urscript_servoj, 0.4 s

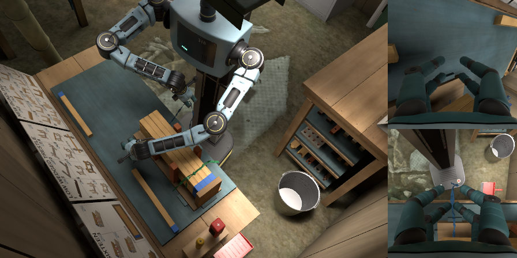R joints 82 13 -106 121 93 -69 28, 189 31 162, -35 7 -93, 23 97 -1, 27, tips 19 -21 131, 19 21 131, -19 9 129, -19 -9 129. L joints 61 11 -80 51 -83 61 -73, 531 -33 78, -9 -54 -84, -19 -82 54, 26, tips 18 21 131, 19 -21 131, -19 -21 131, -19 21 131. Torso joints 831. Base. Camera 899 541 1414, -42 -27 -87, -62 79 5
servoj([1.4374, 0.2351, -1.8519, 2.1121, 1.6230, -1.1961, 0.4870]) # right
rq_move(194) # right
set_thumb([0.019, -0.021, 0.131]) # right
set_index([0.019, 0.021, 0.131]) # right
set_middle([-0.019, 0.009, 0.129]) # right
set_ring([-0.019, -0.009, 0.129]) # right
servoj([1.0683, 0.1855, -1.4004, 0.8974, -1.4497, 1.0588, -1.2762]) # left
rq_move(197) # left
set_thumb([0.018, 0.021, 0.131]) # left
set_index([0.019, -0.021, 0.131]) # left
set_middle([-0.019, -0.021, 0.131]) # left
set_ring([-0.019, 0.021, 0.131]) # left
set_torso([0.831])
set_base([0.000, 0.000, 0.0000])

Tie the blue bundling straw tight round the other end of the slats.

servoj([1.3337, 0.1739, -1.9695, 2.0251, 1.4677, -1.1128, 0.5006]) # right
set_middle([-0.019, 0.006, 0.128]) # right
set_ring([-0.019, -0.007, 0.128]) # right
set_base([0.000, 0.000, 0.0004])
